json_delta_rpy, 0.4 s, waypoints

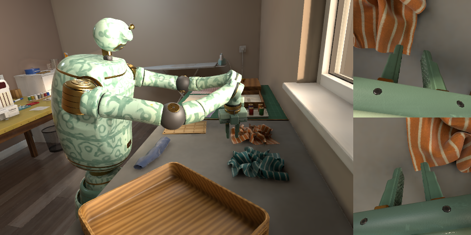R 634 -4 40, 0 16 -99, 100 9 2, 27. L 654 170 39, -1 -13 -99, -98 18 -1, 28. Base. Camera 534 -936 454, -14 94 -33, 99 12 -8

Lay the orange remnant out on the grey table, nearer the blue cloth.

{"right": {"position": {"x": 6.8, "y": 3.2, "z": -29.0}, "rotation": {"roll": -1.2, "pitch": -0.3, "yaw": 2.4}}, "left": {"position": {"x": 4.4, "y": -0.7, "z": -27.4}, "rotation": {"roll": 0.4, "pitch": -0.1, "yaw": 0.0}}, "base": {"forward": -0.1, "left": -0.1, "turn_left": 0.0}}
